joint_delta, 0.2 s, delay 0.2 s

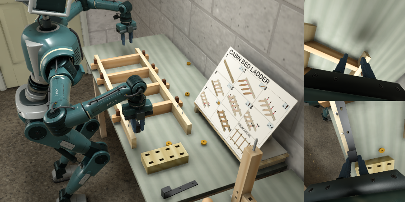R joints 109 106 -94 112 90 -104 -84, 281 -522 110, 1 0 -100, 100 -1 1, 21. L joints 99 49 -91 102 97 -94 -22, 461 220 113, 0 0 -100, 97 25 0, 39. Torso joints 270. Base. Camera 2 -1429 964, 28 75 -60, 94 -35 0

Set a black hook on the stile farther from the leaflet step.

R497520504516500499497479 B500500500
